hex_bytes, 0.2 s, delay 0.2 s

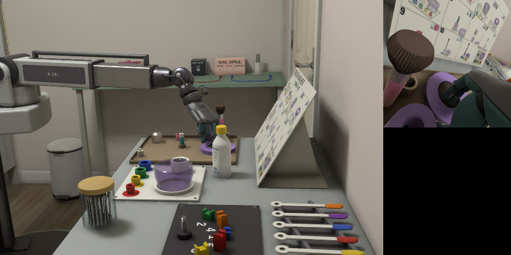R 41 441 1366, 0 100 0, 63 0 -78, 41, tips 15 19 122, 24 76 123, 6 75 123, -8 32 78, -18 32 70. Base. Camera 466, -1 28 96, 100 4 0

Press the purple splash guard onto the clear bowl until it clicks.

800800800800800800A638018438008017AD8007FA7C47FF800800800800800800800800800
